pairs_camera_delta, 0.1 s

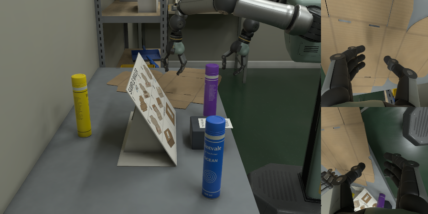R 350 -190 1725, -36 87 35, 88 44 -19, 45, tips 0 -32 145, 23 30 147, 0 30 147, -23 30 147. L 63 -186 1717, -7 90 43, -96 -17 21, 45, tips 0 32 144, 23 -31 147, 0 -31 147, -23 -31 147. Base. Camera 624, -1 -91 -40

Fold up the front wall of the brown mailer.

R: position x=-9 y=-6 z=+9 rotation rx=+5.4 ry=-3.8 rz=+2.3 grip=-1 thumb thumb_x=+0 thumb_y=+0 thumb_z=+0 index index_x=+0 index_y=+0 index_z=+0 middle middle_x=+0 middle_y=+0 middle_z=+0 ring ring_x=+0 ring_y=+0 ring_z=+0 | L: position x=+0 y=+0 z=+0 thumb thumb_x=+0 thumb_y=+0 thumb_z=+0 index index_x=+0 index_y=+0 index_z=+0 middle middle_x=+0 middle_y=+0 middle_z=+0 ring ring_x=+0 ring_y=+0 ring_z=+0 | base forward=+0 left=+0 turn_left=+0.0
